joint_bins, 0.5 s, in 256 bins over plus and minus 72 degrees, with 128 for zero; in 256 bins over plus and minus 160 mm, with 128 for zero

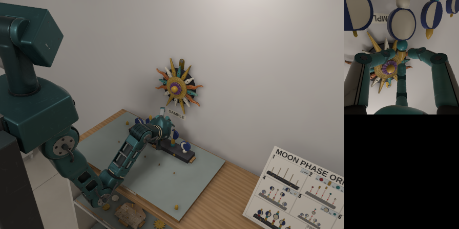R joints 15 12 125 3 -73 -74, 607 -41 193, 89 43 -15, -32 82 48, 28, tips 0 -23 153, 19 11 152, -19 11 152. Torso joints 603. Base. Camera -302 -552 952, 72 37 -58, 50 -86 8

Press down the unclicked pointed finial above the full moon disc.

128 128 128 128 128 128 49 128 128 128 128 128 128 128 128 128 163 128 128 128
